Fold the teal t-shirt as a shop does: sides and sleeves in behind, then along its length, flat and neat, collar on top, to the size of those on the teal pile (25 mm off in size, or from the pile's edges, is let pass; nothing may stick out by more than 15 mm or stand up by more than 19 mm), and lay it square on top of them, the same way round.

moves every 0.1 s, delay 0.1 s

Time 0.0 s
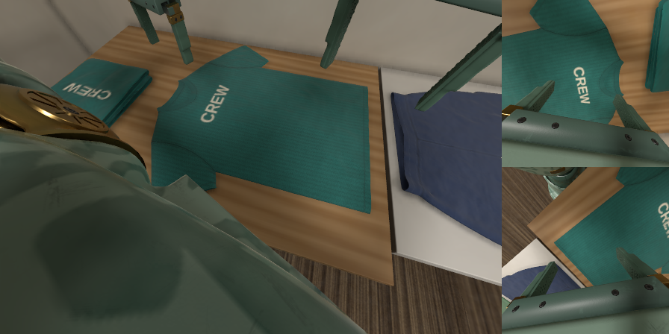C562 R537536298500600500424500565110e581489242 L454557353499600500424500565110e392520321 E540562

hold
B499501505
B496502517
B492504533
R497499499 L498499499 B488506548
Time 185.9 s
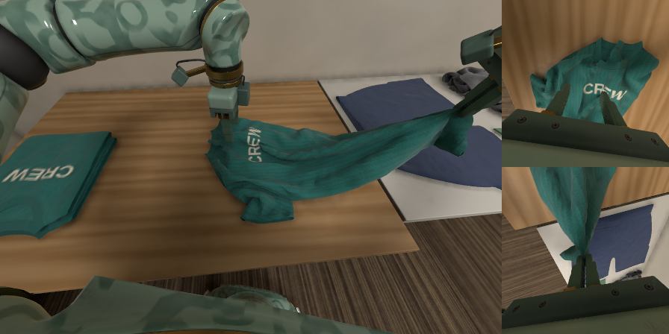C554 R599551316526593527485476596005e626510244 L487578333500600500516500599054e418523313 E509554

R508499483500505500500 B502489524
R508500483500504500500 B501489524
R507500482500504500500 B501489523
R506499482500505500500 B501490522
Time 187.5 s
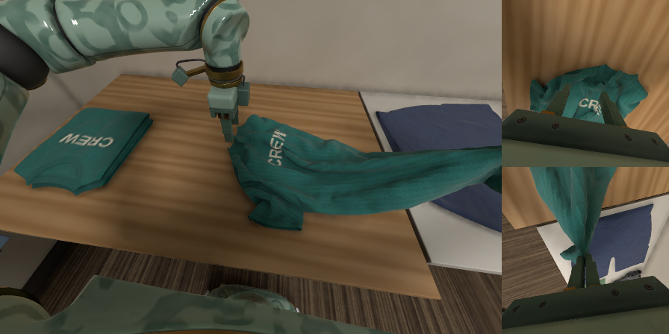C554 R607551293532593520507477597005e633517227 L487578333500600500516500599054e418524313 E509554

R501500494500501500500 B500497506
R500499496500501500500 B500498504
R500499498 B500499503
R500499498
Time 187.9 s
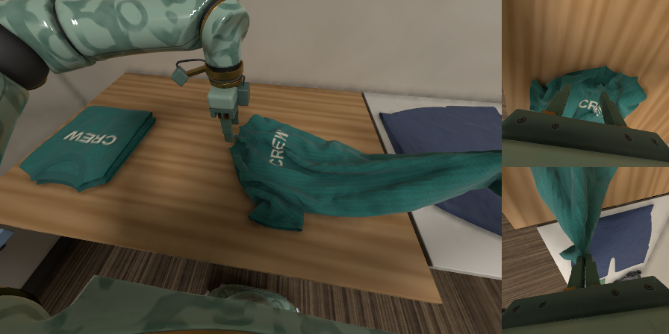C554 R607551291532593520508477597005e633518226 L487578333500600500516500599054e418523312 E509554

hold
hold
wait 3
L500503500
L501508500
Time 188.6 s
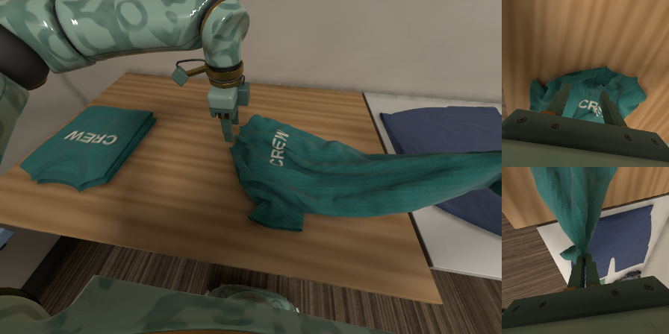C554 R607551291532593520508477597005e633518225 L487578333500600500516500599054e418524312 E509554

L502514500
L502519500
L502522500
L502523500
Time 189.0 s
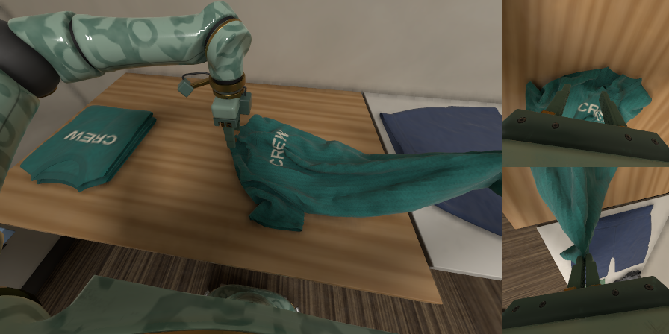C554 R607551291532593520508477597005e633518225 L488585333500600500516500599054e418527313 E509554

L503523500
L503523500
L502523500
L501524500
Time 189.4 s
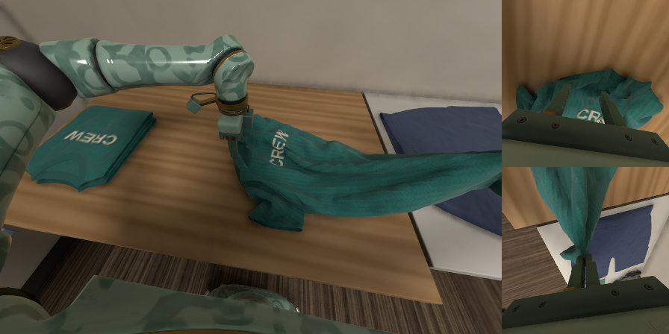C554 R607551291532593520508477597005e633518225 L489595334500600500516500599054e419533314 E509554

L501524499
L502522499
L502522500
L501520500
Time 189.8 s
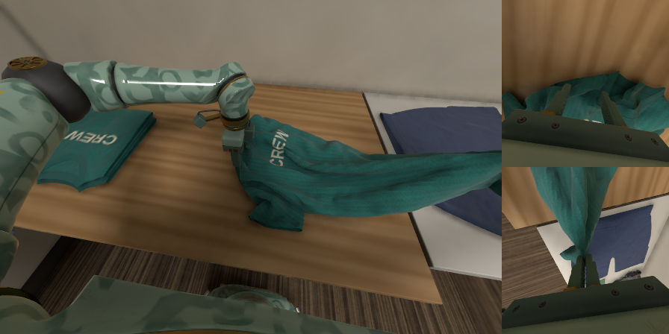C554 R607551291532593520508477597005e633518225 L490605333500600500516500599054e420539314 E509554

L500516499
L501511499
hold
L500501499
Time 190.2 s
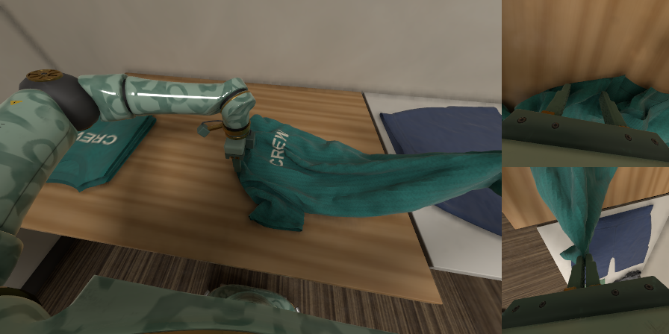C554 R607551291532593520508477597005e633518225 L490612333500600500516500599054e421543314 E509554

hold
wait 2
L500500500
L500501500
L500502500
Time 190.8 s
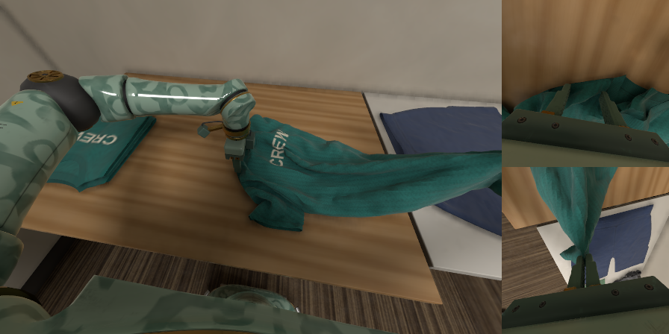C554 R607551291532593520508477597005e633518225 L490612333500600500516500599054e421544314 E509554

L500503500
L500503499
L499503499
L499503500500500500496
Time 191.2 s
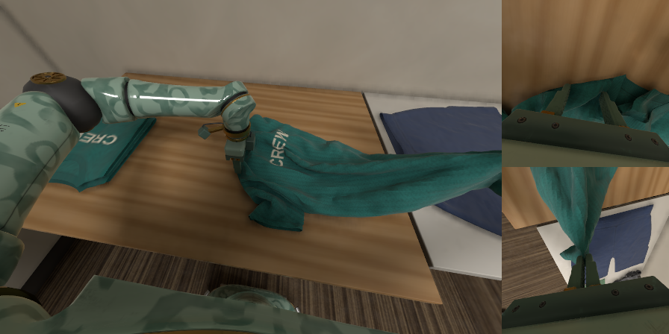C554 R607551291532593520508477597005e633518226 L490613333500600501516499599054e422544314 E509554

hold
L500503499499500500497
hold
L499503499500500500496
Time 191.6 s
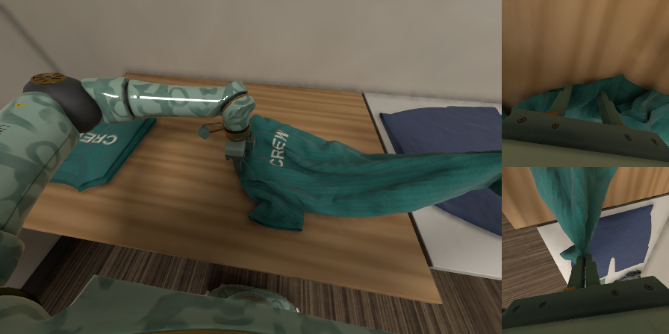C554 R607551291532593520508477597005e633518226 L490613334500600500516500599048e422545314 E509554

hold
hold
hold
L500502499499500500494
hold
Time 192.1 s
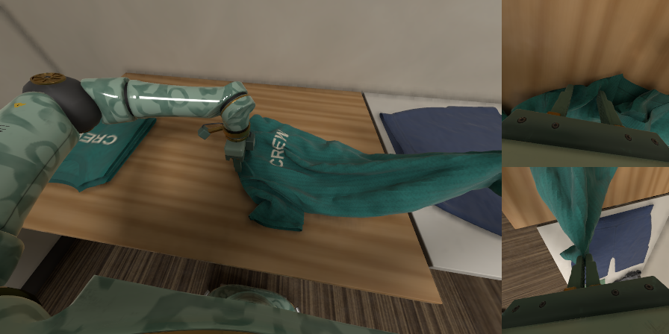C554 R607551291532593520508477597005e633518226 L490613334500600501516499599044e421545314 E509554

hold
L499503499
hold
L499502499500500500497
L499503499500500500496
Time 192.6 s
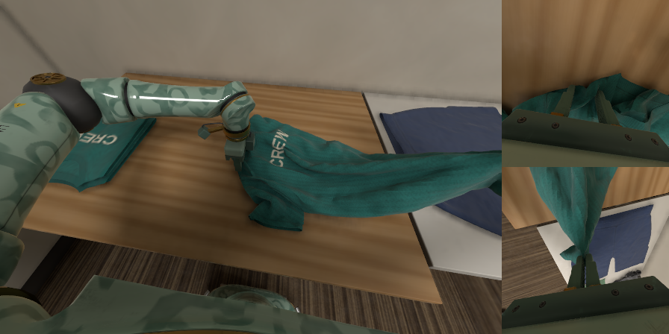C554 R607551291532593520508477597005e633518226 L490613334500600500516500599035e421545314 E509554

hold
L500503500499500500497
hold
L499502499
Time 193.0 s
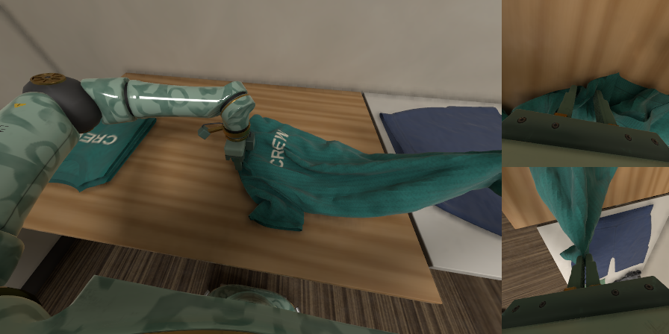C554 R607551291532593520508477597005e633518226 L490613334500600500516500599031e421545314 E509554

hold
L500503499500500501493
hold
hold
hold
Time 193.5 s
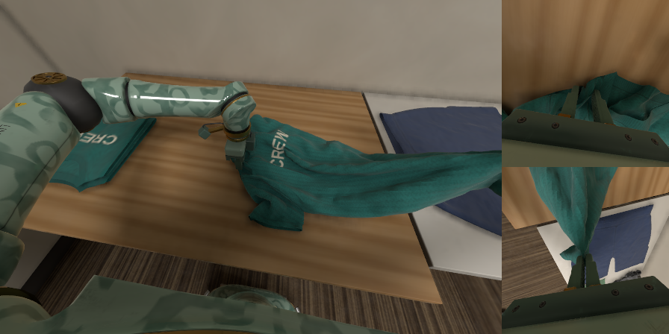C554 R607551291532593520508477597005e633518226 L490613334500600501516499599025e422544314 E509554

L499502499499500500493
hold
L499503500
hold
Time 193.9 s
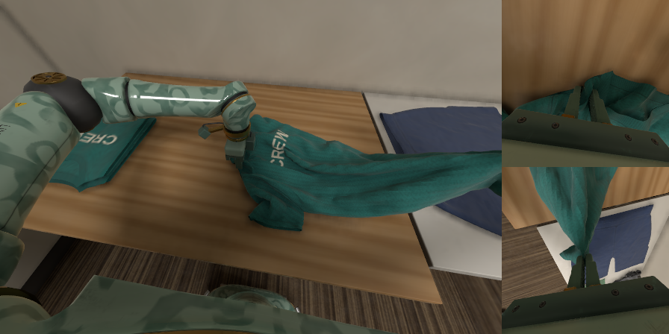C554 R607551291532593520508477597005e633518226 L490613333500600500516500599018e422544314 E509554

L499503500500500500492
hold
L499502500500500500497
hold
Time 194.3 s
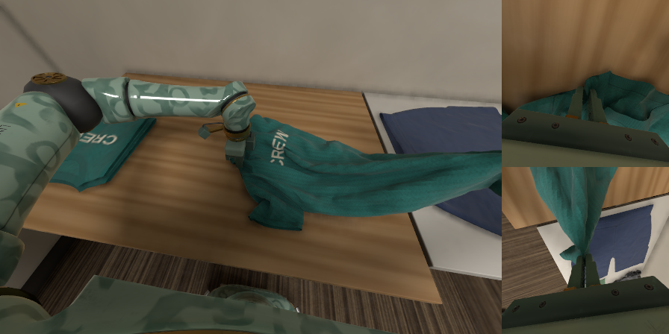C554 R607551291532593520508477597005e633518226 L490613334500600500516500599011e422545314 E509554

L499503500500500500495
hold
hold
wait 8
R499498500 L498498500
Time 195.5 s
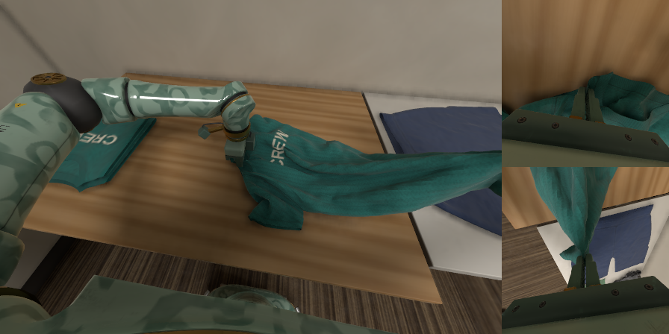C554 R607551291532593520508477597005e633518226 L490613334500600500516500599004e421545314 E509554

R498496500501500501500 L496493499501500500500
R497494501502499501500 L495486499502500500500
R497493500503499501500e501504500 L494480499503500500500
R497491500504499501500 L492475499503500500500
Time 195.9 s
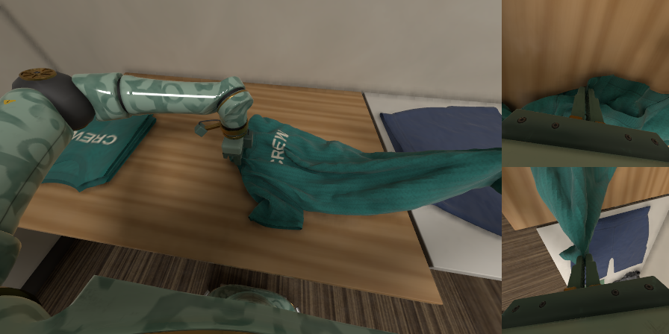C554 R606549291531593522508475596005e633518225 L489609333500600502516498599004e420543314 E509554

R497490501504500502500 L490471499504500499500
R495488501504499502500 L488467498504500499500
R494486501505499502500 L487463498504500500500
R494484501506499502500e501502500 L486461498505500500500
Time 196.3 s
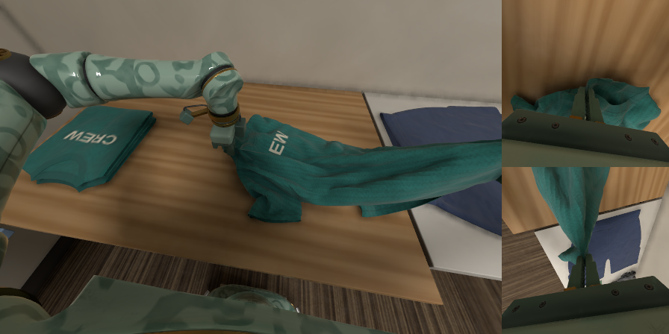C554 R605545291528592528507469595005e633519225 L484596333502600508516492598004e414536312 E509554

R495483502506499503500 L484459498506500499500
R495483501506499503500 L483459497506500499500
R494482501506499502500 L483459497506500500500
R494481501506499501500 L483459497507500500500
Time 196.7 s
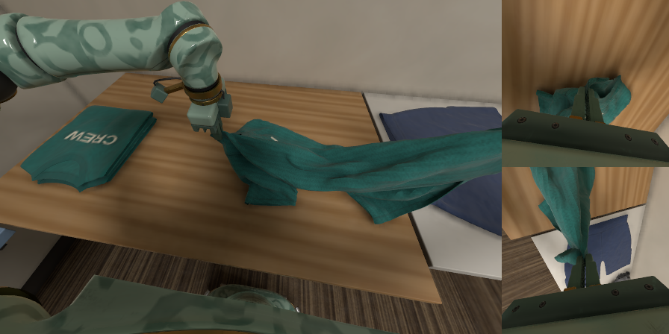C554 R603538293524590537508461592005e634519225 L478579332503599517516483597004e406526309 E509554

R494480501506499502500 L483460497508500499500
R494480500506499502500 L482461497508500499500
R494479500506499502500 L481460497508500499500
R495479501506499502500 L481460496508500499500
